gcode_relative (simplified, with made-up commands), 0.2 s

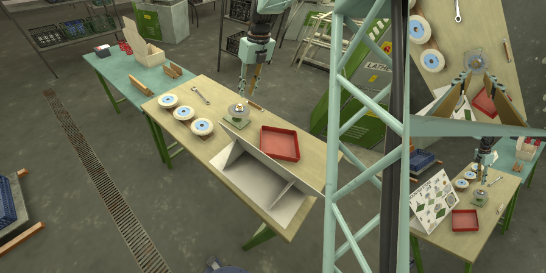R 686 624 225, 0 -2 -100, 89 -45 1, 40. Camera 34 265 725, 45 45 -77, 71 -70 0

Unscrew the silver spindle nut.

G91 G1 X-2.7 Y15.2 Z-17.0 A0.0 B-0.1 C-2.4 S39.8
